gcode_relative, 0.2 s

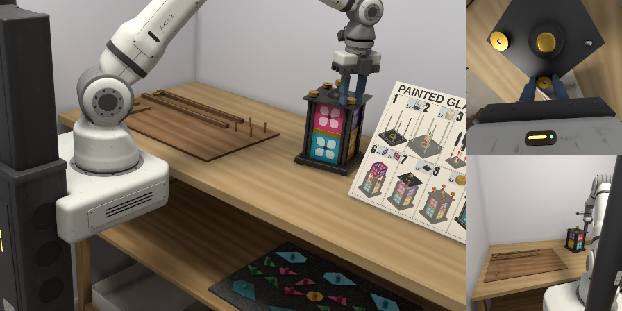R 583 -310 202, -1 1 -100, 90 -44 -1, 33. Base. Camera -669 -1005 626, 70 60 -39, 67 -74 6

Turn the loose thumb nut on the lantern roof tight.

G91 G1 X-0.2 Y0.0 Z-0.4 A-0.1 B-0.4 C23.8 S33.0
